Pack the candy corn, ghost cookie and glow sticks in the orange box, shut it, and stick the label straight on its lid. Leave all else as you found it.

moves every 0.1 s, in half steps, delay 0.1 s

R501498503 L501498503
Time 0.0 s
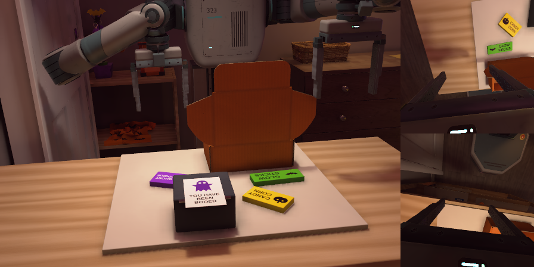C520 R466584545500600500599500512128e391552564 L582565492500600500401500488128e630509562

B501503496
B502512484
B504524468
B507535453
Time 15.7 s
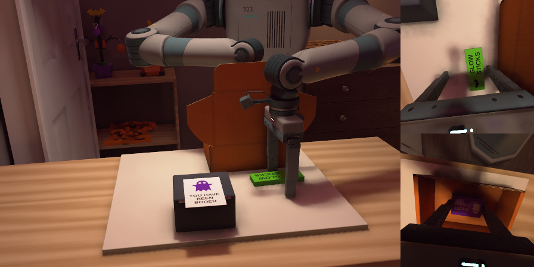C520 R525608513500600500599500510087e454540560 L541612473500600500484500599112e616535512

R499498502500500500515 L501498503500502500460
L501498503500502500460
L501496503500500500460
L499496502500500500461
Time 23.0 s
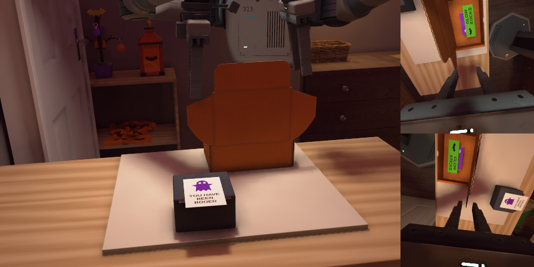C520 R491560490493600501511501401030e452507561 L561554505516599504490498599054e634491518

L512544445
L505526471
hold
hold
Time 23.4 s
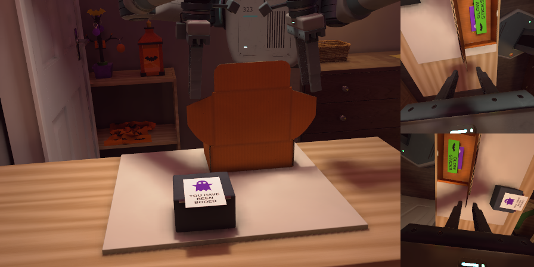C520 R491561489493600501511501401030e452507561 L563560497517599504490498599054e634495517

L499498502
hold
hold
hold
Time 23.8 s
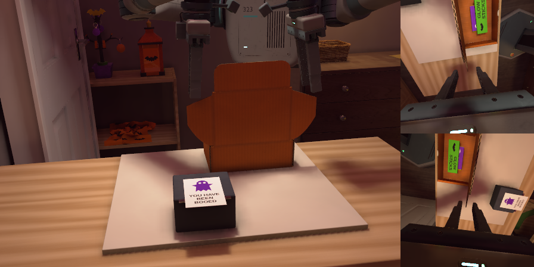C520 R491560490493600501511501401030e452507561 L563560497517599503490498600054e634495517

hold
R498498504 L498498504
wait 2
R499518502500498500500 L498518504500500500476
R499538502502496501500 L498538504
R499552502 L498552504
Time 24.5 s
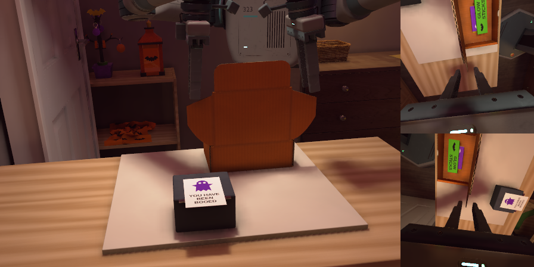C520 R491562490493600501512501401030e451507561 L563562497517599503490498600029e634495516

R501548503 L499550502
R501532503 L501532503
L500514504500500500500
hold
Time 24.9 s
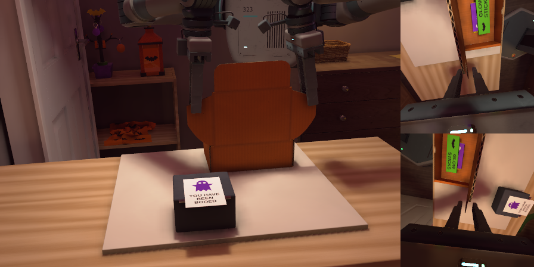C520 R491570489493600502513502401030e451512561 L563570497517599503490498600030e634500515

L499498502
hold
hold
hold
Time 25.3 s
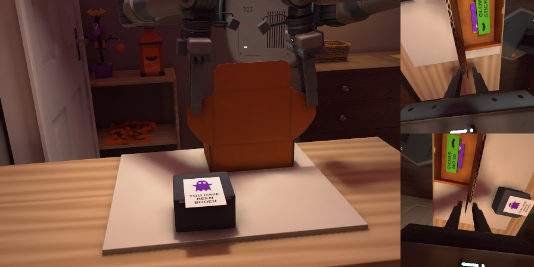C520 R491570490493600501513502401030e451512561 L562570497517599504490498600030e634500515

R500498504498500499470 L501498503500500500470
hold
hold
R499498502
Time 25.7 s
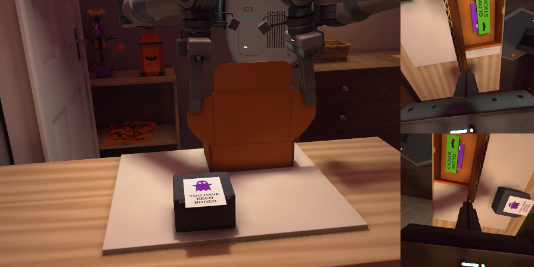C520 R491570490493600501513502401002e450512561 L563570497517599504490498600002e634500515

R498498504500504500500 L498498504500496500500
R498498513500524500500 L497498514498476499500
R499498524497546501500 L495498524496454498500e497492501
R501498534496564500500 L490498533496438500500e493488501
R504498538494570499500 L487498534496430500500
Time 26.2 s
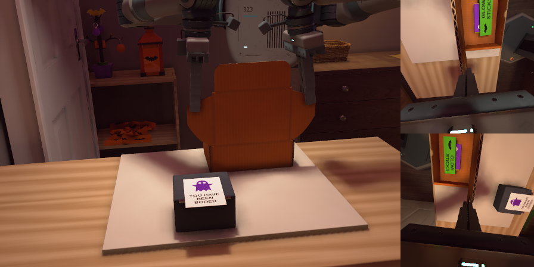C520 R491570491493600501502501400002e449512561 L562570499517599505479499598002e634500515

R506500537494572499500 L485498535496428500500
R511500537495572497500 L484500532495428502500
R513500536493572496500 L480500530493428501500
R516502535493572496500 L479500529492428503500
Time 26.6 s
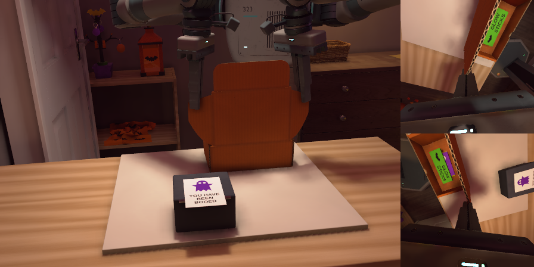C520 R492570497494600500456497410002e443513565 L560570505514599508437503578002e634498516

R520502532494572495500 L475500528492428503500e493490501
R521502530492572494500 L474502525493428505500e495490502
R523504530493572492500 L473502522493428505500
R524504528491572491500 L472504520490430506500
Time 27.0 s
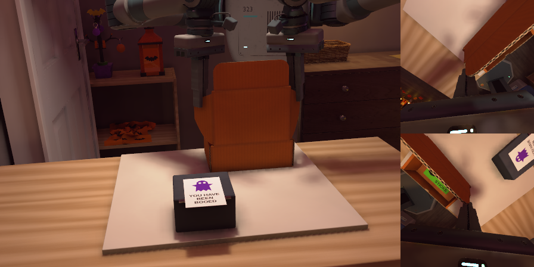C520 R495571503496600497423495437002e440515567 L556571509508599507411504545002e634496516

R528506525489572490500 L470504519487430507500
R526508524486570488500 L470506519485432508500
R525512526480566486500 L471508521479436510500
R521516529472558484500 L474514525470442510500
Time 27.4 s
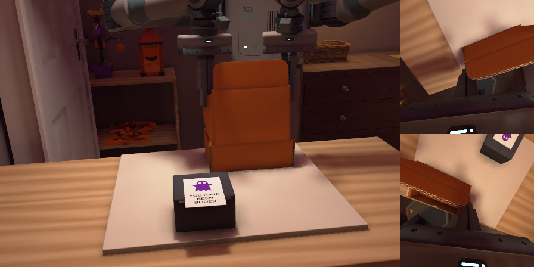C520 R499572507499600491403497475002e436517569 L551572512502600502400502505002e633494517

R512530535456538485500 L479526532454462506500e463470502
R502540541442518487500 L487538540442480500500
R495552545434506489500 L492546543434494494500
R495552542436500490500 L494548539436498495500
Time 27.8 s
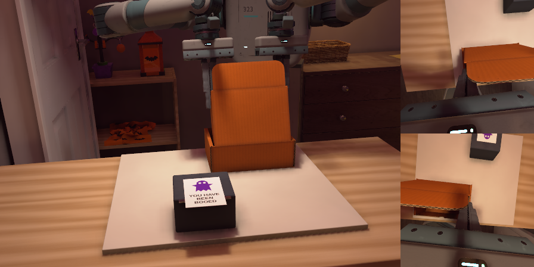C520 R501576511503595469400501495002e428522576 L548576516501598478401498484002e628490517

R496538530454500493500 L496534527454498497500
R501520516e479530528
Re494508508
hold
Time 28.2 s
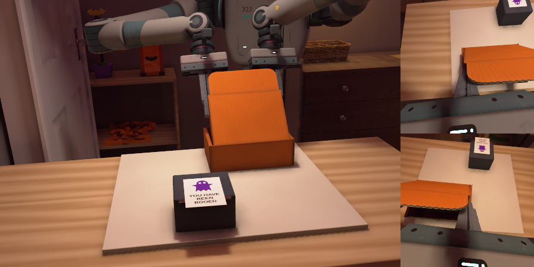C520 R500583516507581441400505495002e418533587 L547583521504586450401495484002e611489516

R504502502
hold
hold
hold
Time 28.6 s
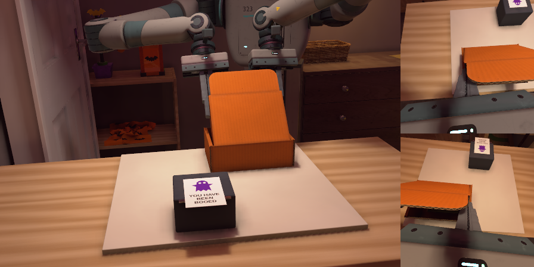C520 R501583516506581442400505495002e418533587 L547583521504587450401495484002e611489516

L502498501
hold
hold
R502498501500500500500
hold
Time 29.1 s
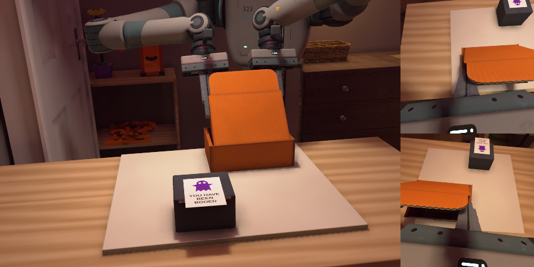C520 R501583516507581442400505495002e418533587 L547583521504587450401495484002e611489516

hold
hold
R501498503500500500520
hold
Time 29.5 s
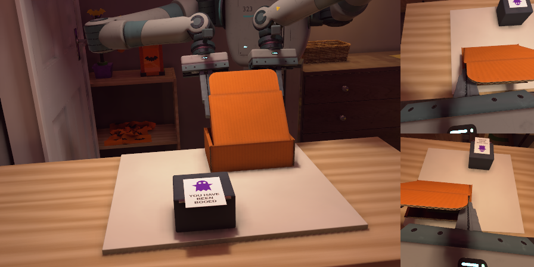C520 R501583516506581442400505495002e418533587 L547583521504587450401495484002e611489516

hold
L502498501498500499500
R500494509504500500500
R497482532519498503500
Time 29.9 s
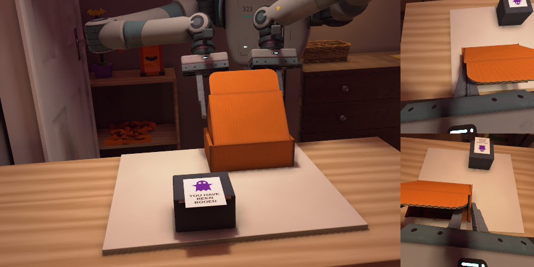C520 R501583517506581442400505496022e418533587 L547583521503587451401495484002e612489516

R493466550528500498500
R490452555526502484500
R483450547520506465500
R476456530516510445500 L501498503
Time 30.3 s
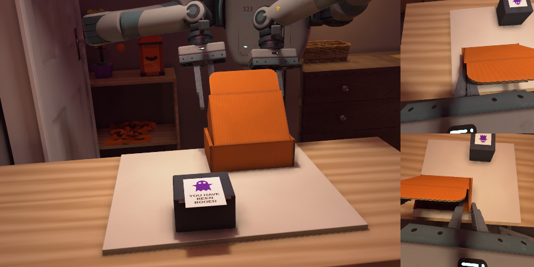C520 R500577524510588453401510497022e417528588 L547583521504587451401495484002e611489516

R471464512517514430500e431532611
R473468500522516424500e441536605
R478468491526516421500
R485466486532514422500
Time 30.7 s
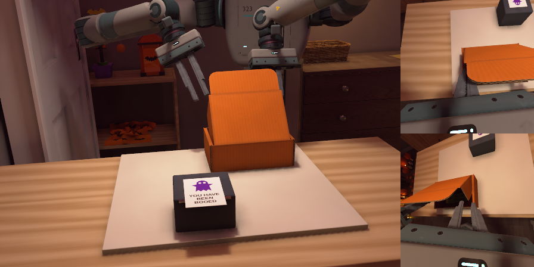C520 R494571526545581463415552510022e404533608 L547583521504587450401495484002e611489516

R491466482536512424500
R497466483539510426500
R504468484543506428500
R511470487547502429500
